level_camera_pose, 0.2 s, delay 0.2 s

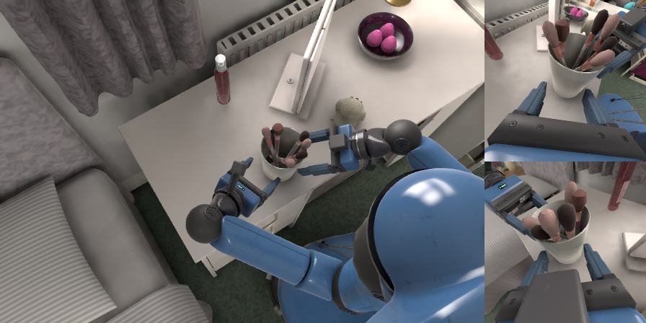R 145 904 359, -86 52 2, 2 0 100, 70. L 43 907 314, 52 56 65, 78 0 -62, 70. Camera 982, 0 93 36, 100 0 0
R536726340414552502502500600070 L511727329552556565578500438070

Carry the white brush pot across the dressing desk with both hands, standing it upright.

R549716339414552502502500600094 L499724322540555573588500452094
